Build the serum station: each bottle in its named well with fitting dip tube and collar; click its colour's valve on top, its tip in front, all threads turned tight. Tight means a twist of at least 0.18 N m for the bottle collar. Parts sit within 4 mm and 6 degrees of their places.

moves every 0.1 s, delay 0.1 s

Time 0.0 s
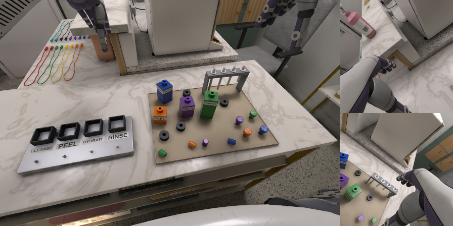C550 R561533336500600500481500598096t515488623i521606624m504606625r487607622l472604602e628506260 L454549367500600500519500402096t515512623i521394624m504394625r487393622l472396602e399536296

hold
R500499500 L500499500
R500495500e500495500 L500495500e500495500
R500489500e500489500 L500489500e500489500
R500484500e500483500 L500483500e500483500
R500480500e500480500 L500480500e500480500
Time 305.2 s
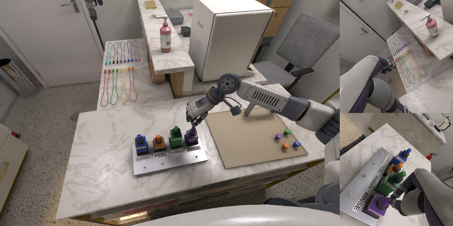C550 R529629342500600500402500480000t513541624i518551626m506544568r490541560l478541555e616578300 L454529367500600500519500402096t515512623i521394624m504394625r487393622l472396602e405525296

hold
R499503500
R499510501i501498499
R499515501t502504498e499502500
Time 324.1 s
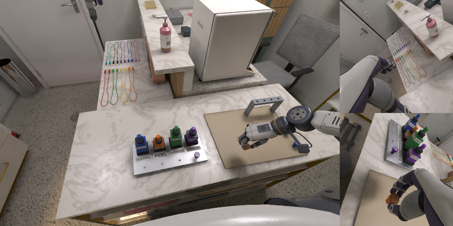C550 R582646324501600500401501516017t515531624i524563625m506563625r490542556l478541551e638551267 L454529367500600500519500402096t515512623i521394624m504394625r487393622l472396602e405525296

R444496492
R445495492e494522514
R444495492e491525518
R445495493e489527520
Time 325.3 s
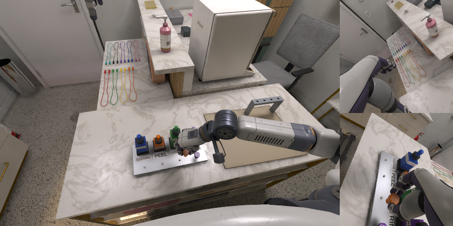C550 R516641316501600500401501516017t515531624i524563625m506563625r490542556l478541551e618586291 L454529367500600500519500402096t515512623i521394624m504394625r487393622l472396602e405525296

R451509493
R460521494
R477528496
R492527498
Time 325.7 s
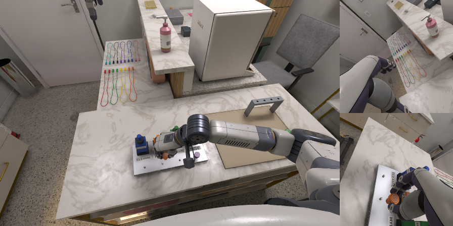C550 R496644313501600500401501516017t515531624i524563625m506563625r490543556l478542551e601599299 L454529367500600500519500402096t515512623i521394624m504394625r487393622l472396602e405525296

R500517499
R501506500
hold
hold
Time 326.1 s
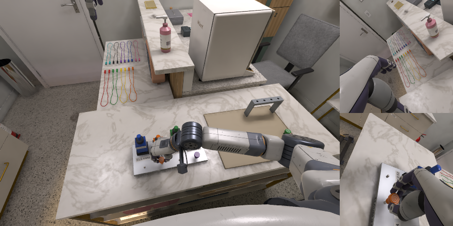C550 R493651313501600500401501516017t515531624i524563625m506563625r490543556l478542551e598603297 L454529367500600500519500402096t515512623i521394624m504394625r487393622l472396602e405525296

R501505500t501520493i499490497m500490496
R502510500t501523492i498488496m500489495
R502513500t502524491
R502512500m500488495
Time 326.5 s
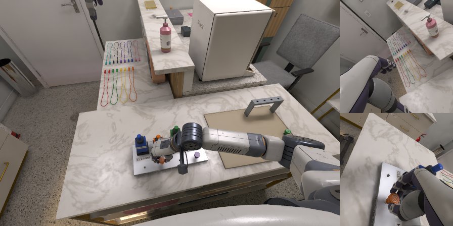C550 R494653313500600500401501516017t514531624i524563625m506563625r490543556l478542551e599603297 L454529367500600500519500402096t515512623i521394624m504394625r487393622l472396602e405525296

R502509500
hold
hold
hold
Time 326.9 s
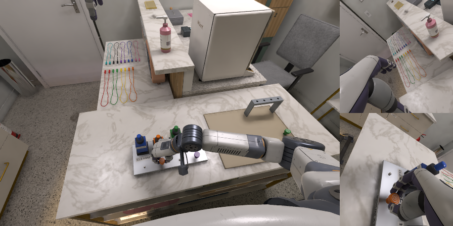C550 R494655313500600500401500516017t514531624i524563625m506563625r490543556l478542551e599604296 L454529367500600500519500402096t515512623i521394624m504394625r487393622l472396602e405525297

R502510500t503528489i498486495m499486494
R503514499t504535484i497481493m499482492
R504518499t505537483
R504519500t505537482m500482491
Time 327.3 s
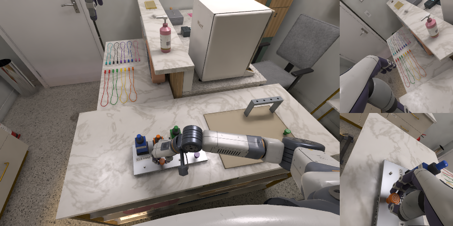C550 R494657313499600500401499516016t514532624i524562625m505562625r490543556l478542551e599604296 L454529367500600500519500402096t515512623i521394624m504394625r487393622l472396602e405525297

R505518500
hold
Rm500482492
hold
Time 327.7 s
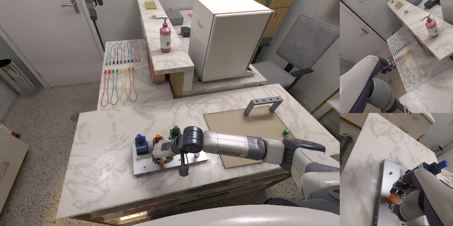C550 R494657314498600501401498516016t514532624i524563625m506563624r490543556l478542551e599604296 L454529367500600500519500402096t515512623i521394624m504394625r487393622l472396602e405525297

R504517500
R503513500
R502509500t503529488i497486495m499486494
R501504500t501510497i499495498m499495498
R500501500t500499500i500501500m500501500
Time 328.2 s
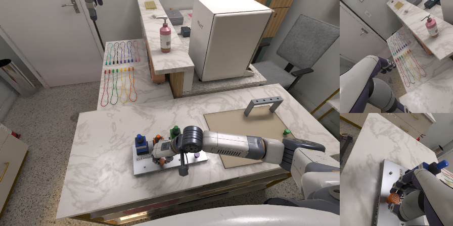C550 R494657313499600500401499516016t515532624i524563625m507563624r490543556l478542551e599604296 L454529367500600500519500402096t515512623i521394624m504394625r487393622l472396602e405525297

R499500500t500497500i500503500m500503500
Rt500496500i500505500m501505500
Rt500491500i499509500m500509500r500498503l501498502
Rt500491500i499507500m500506500r500497504l500499502
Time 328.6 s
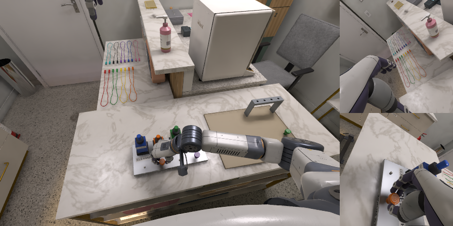C550 R494657313500600500401500516025t515527624i525567625m507567624r490543556l478542551e598604296 L454529367500600500519500402096t515512623i521394624m504394625r487393622l472396602e405524296

Rt500495500i499503500r500498507l501498505
R500497500m499500500
R500485500m499500501r500500504
R502471501500501500500r500500502l500500502
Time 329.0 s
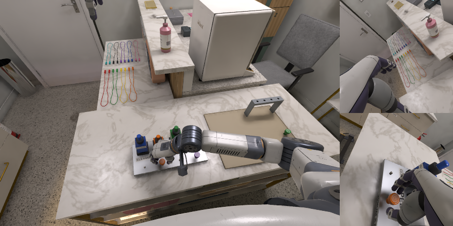C550 R494656313500600500401501516036t515521624i524572625m507572624r490540563l479539556e598604296 L454529367500600500519500402096t515512623i521394624m504394625r487393622l472396602e405524296

R511465503500505500500r500500502l500500502e513484505
R523466506500509500500r500500502
R538479510500510500500l500500502
R549492513500508500500
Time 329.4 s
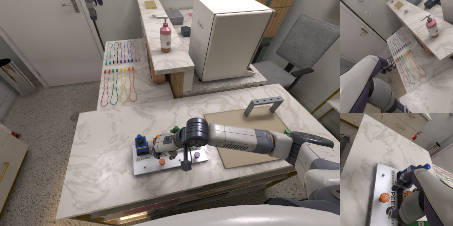C550 R500643314500600500403500524036t515521624i524572625m506572625r490540566l478539558e608596295 L454529367500600500519500402096t515512623i521394624m504394625r487393622l472396602e405525296

R554500513499506500500
R555500514499506500500
R554500514500506500500
R554500514500506500500
